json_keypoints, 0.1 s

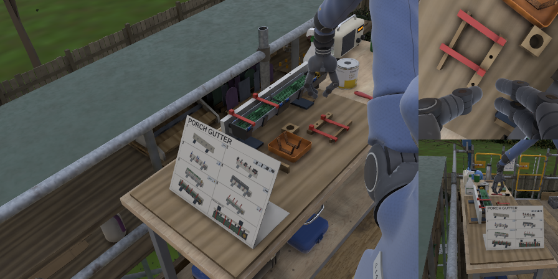R 126 -1033 164, 1 -1 -100, 98 -18 1, 18, tips 0 -20 176, 15 20 177, -15 20 177. Base. Camera 348 389 1050, 15 -78 -61, -99 -9 -13
{"arm": {"points": [125.5, -1031.5, 284.1, 107.6, -1029.3, 164.0, 144.5, -1036.0, 164.2], "thumb": [0.0, -20.1, 175.6], "index": [15.2, 19.7, 177.5], "middle": [-15.2, 20.2, 177.3]}, "base": [0.0, 0.0, 0.000]}

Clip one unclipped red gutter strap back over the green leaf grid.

{"arm": {"points": [112.5, -1026.2, 254.5, 91.7, -1024.9, 134.4, 133.9, -1027.4, 134.5], "thumb": [0.0, -22.6, 176.5], "index": [15.2, 21.5, 178.2], "middle": [-15.2, 22.1, 177.8]}, "base": [-0.1, 0.0, 0.000]}
